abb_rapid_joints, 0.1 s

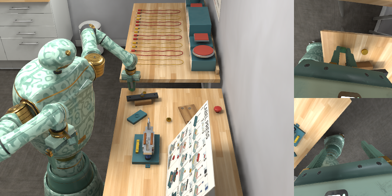R joints 126 64 -85 124 -114 137 -167, 359 -277 1143, 0 0 -100, 0 -100 0, 110. L joints 86 140 -118 121 95 -64 -68, 64 560 833, 0 1 -100, 92 39 0, 19. Torso joints 300. Base. Camera 1171 -887 2147, -45 65 -61, 84 55 -3
T_ROB_R: MoveAbsJ [125.7,64.3,-85.0,123.8,-114.5,136.5,-167.3], vmax, fine, tool0;
T_ROB_R: g_MoveTo 110.0;
T_ROB_L: MoveAbsJ [86.4,140.4,-118.1,121.2,95.4,-63.6,-67.5], vmax, fine, tool0;
T_ROB_L: g_MoveTo 18.8;
Set_torso [300.1];
Set_base [0.0,0.0,0.0];

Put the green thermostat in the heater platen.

T_ROB_R: MoveAbsJ [125.7,64.3,-85.0,123.8,-114.5,136.6,-167.4], vmax, fine, tool0;
T_ROB_L: MoveAbsJ [77.2,139.4,-109.8,125.2,100.4,-62.0,-65.5], vmax, fine, tool0;
T_ROB_L: g_MoveTo 0.0;
Set_base [0.0,-0.1,0.0];
